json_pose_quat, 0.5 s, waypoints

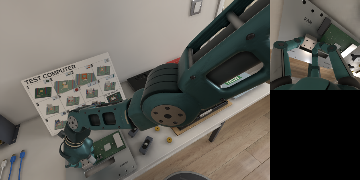R -25 485 37, 3 -1 -100, 74 -67 3, 20, tips 0 -43 152, 5 3 151, -5 3 150. Base. Camera -114 183 559, 65 36 -67, 37 -92 -13
{"arm": {"position": [-0.025, 0.485, 0.037], "rotation": [0.012, 0.913, 0.407, 0.013], "gripper": 0.020, "thumb": [0.000, -0.043, 0.152], "index": [0.005, 0.003, 0.151], "middle": [-0.005, 0.003, 0.150]}, "base": [0.000, 0.000, 0.000]}

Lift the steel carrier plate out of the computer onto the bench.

{"arm": {"position": [-0.022, 0.485, 0.025], "rotation": [0.013, 0.913, 0.407, 0.018], "gripper": 0.036, "thumb": [0.000, -0.001, 0.134], "index": [-0.033, -0.019, 0.106], "middle": [0.033, -0.019, 0.107]}}
